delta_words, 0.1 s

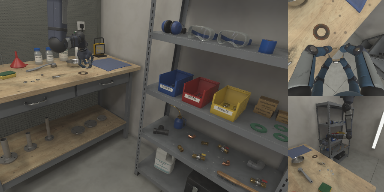R -390 429 1397, 5 87 49, 72 31 -62, 36, tips 0 -26 147, 25 0 147, 0 27 146, -26 0 146. Base. Camera 537, 4 42 91, 100 -9 0

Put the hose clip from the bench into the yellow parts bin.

R right 45 up 2 near 2 tipaway 1 cw 11 tipleft 2 close 15t500506498i491500497m500490497r509499497 B500500500
